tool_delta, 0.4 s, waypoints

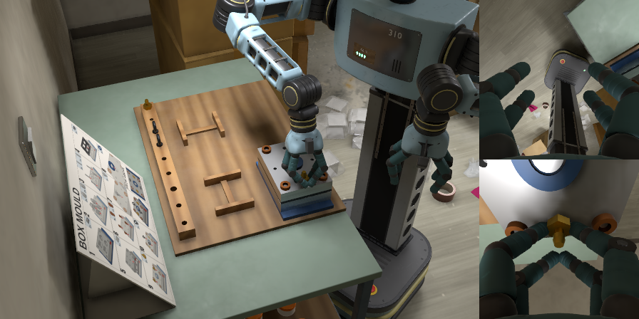R 126 927 917, 6 95 -30, 98 0 20, 18, tips 18 -17 131, 19 17 131, -19 6 128, -19 -6 128. L 330 791 783, 0 100 1, -94 0 34, 61, tips 19 39 131, 19 -39 131, -19 -38 131, -19 38 131. Base. Camera 1037, -2 68 73, 100 4 0

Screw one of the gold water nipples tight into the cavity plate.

R504489499525499577486t500508498i500489496m500500499r500501499 L500500500500500500501r500500500 B499500500
